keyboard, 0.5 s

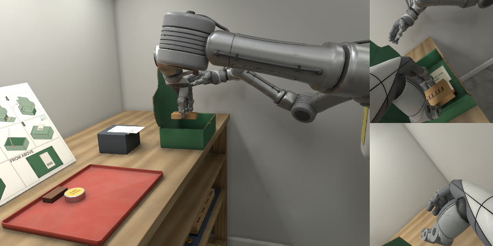R 16 188 1412, -81 27 -53, -55 0 84, 37, tips 14 25 134, 25 77 135, 6 78 135, -11 78 131. L -7 247 1045, 1 100 1, -26 1 -96, 35, tips 14 -25 134, 25 -76 135, 6 -76 135, -11 -76 131. Base. Camera 1226, -1 26 97, 100 4 0

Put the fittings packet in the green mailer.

R> d1 w1 x1 L> d26 f19 w122 x15
